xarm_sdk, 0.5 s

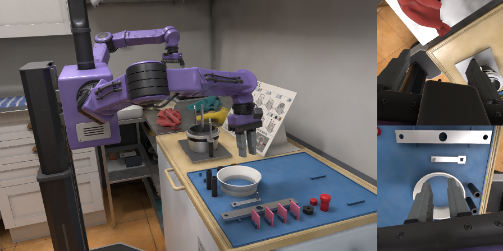R 493 -396 172, 3 -16 -99, -99 -17 0, 26. L 470 381 292, 0 0 -100, 71 -71 0, 94. Base. Camera 64 -1195 567, 27 91 -32, 95 -30 -5
right.set_servo_cartesian([492.7, -396.4, 171.7, -179.9, -9.3, -80.1])
right.set_gripper_position(239)
left.set_servo_cartesian([469.9, 380.6, 292.0, -179.9, 0.1, 45.2])
left.set_gripper_position(850)
base.move(0.0, 0.0, 0.0)

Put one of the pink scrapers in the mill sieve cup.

right.set_servo_cartesian([489.4, -517.4, 108.5, -179.8, -6.7, -88.2])
left.set_servo_cartesian([470.0, 380.6, 292.0, -179.9, 0.1, 45.2])
